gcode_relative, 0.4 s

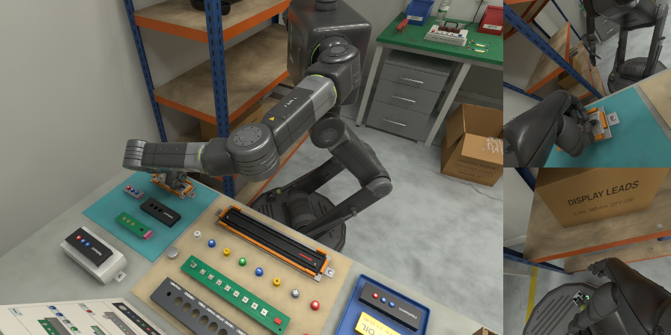R 71 -257 508, 36 66 -66, 42 -75 -51, 96, tips 15 -12 123, 21 106 124, 4 106 125, -13 107 122, -28 104 102. L 471 240 829, 0 0 -100, 46 89 0, 0, tips 18 -37 106, 19 -55 108, 7 -43 74, -10 -40 66, -22 -39 59. Base. Camera 315 911 1502, -8 -73 -68, -99 11 -1

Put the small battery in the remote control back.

T2 G91 G1 X-0.9 Y1.1 Z-7.7
T2 M100 (thumb) 0.0 -4.5 0.1
T2 M100 (index) 0.2 1.0 0.0
